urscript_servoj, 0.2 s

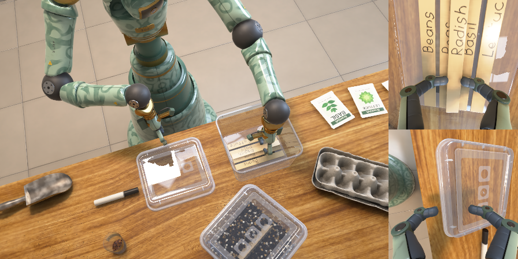R joints 40 30 -59 110 32 -81 60, 390 -39 57, 36 19 -91, 93 0 37, 34, tips 0 -23 85, 0 22 85. L joints 46 26 -28 56 46 -81 5, 492 232 7, 10 -17 -98, -99 0 -10, 14, tips 0 14 85, 0 -11 85. Torso joints 366. Camera 899 -19 1012, -47 7 -88, 29 95 -8
servoj([0.6901, 0.5278, -1.0345, 1.9242, 0.5594, -1.4086, 1.0466]) # right
rq_move(150) # right
set_thumb([0.000, -0.023, 0.085]) # right
set_index([0.000, 0.022, 0.085]) # right
servoj([0.7948, 0.4467, -0.4916, 0.9735, 0.8049, -1.4148, 0.0828]) # left
rq_move(213) # left
set_thumb([0.000, 0.014, 0.085]) # left
set_index([0.000, -0.011, 0.085]) # left
set_torso([0.366])

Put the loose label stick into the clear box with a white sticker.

rq_move(151) # right
set_thumb([0.000, -0.024, 0.084]) # right
servoj([0.7856, 0.4649, -0.4855, 1.0319, 0.8069, -1.4438, 0.1069]) # left
rq_move(188) # left
set_thumb([0.000, 0.019, 0.085]) # left
set_index([0.000, -0.016, 0.085]) # left
